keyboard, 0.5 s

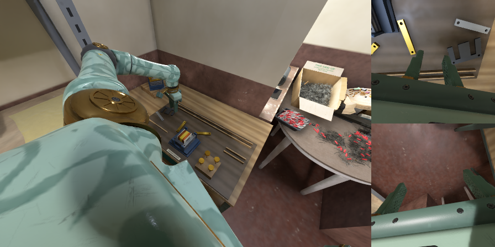R 375 461 -75, 1 100 0, -51 0 86, 110. L -70 500 576, -1 100 -1, -56 0 83, 37. Base. Head 60 48. Camera 1438, 0 74 67, 100 0 0

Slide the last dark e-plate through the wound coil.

L> a43 f54 w81 i1 q29
